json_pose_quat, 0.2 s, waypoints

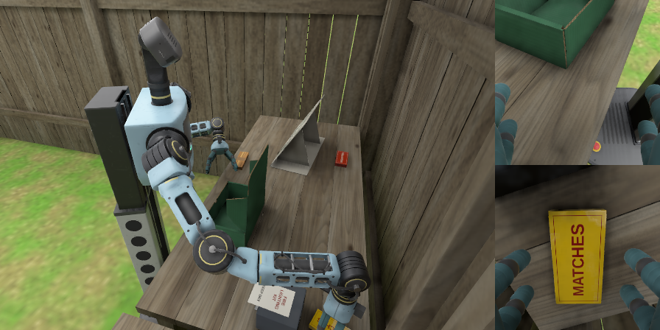R 474 -539 46, -1 0 -100, 72 70 0, 80, tips 19 -48 131, 19 48 131, -19 48 131, -19 -50 131. L 232 187 75, 0 -81 -58, -100 0 0, 112, tips 19 66 131, 19 -66 131, -19 -66 131, -19 66 131. Base. Camera 195 -886 808, 12 82 -56, 99 -15 -1
{"right": {"position": [0.474, -0.539, 0.046], "rotation": [0.005, -0.389, -0.921, 0.000], "gripper": 0.080, "thumb": [0.019, -0.048, 0.131], "index": [0.019, 0.048, 0.131], "middle": [-0.019, 0.048, 0.131], "ring": [-0.019, -0.050, 0.131]}, "left": {"position": [0.232, 0.187, 0.075], "rotation": [0.325, 0.627, -0.630, 0.323], "gripper": 0.112, "thumb": [0.019, 0.066, 0.131], "index": [0.019, -0.066, 0.131], "middle": [-0.019, -0.066, 0.131], "ring": [-0.019, 0.066, 0.131]}, "base": [0.000, 0.000, 0.000]}

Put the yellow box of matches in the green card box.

{"right": {"position": [0.474, -0.539, 0.017], "rotation": [0.003, -0.386, -0.922, 0.001], "gripper": 0.071, "thumb": [0.019, -0.043, 0.131], "index": [0.019, 0.044, 0.131], "middle": [-0.019, 0.043, 0.131], "ring": [-0.019, -0.046, 0.131]}, "left": {"position": [0.232, 0.187, 0.074], "rotation": [0.326, 0.627, -0.629, 0.324], "gripper": 0.111}}
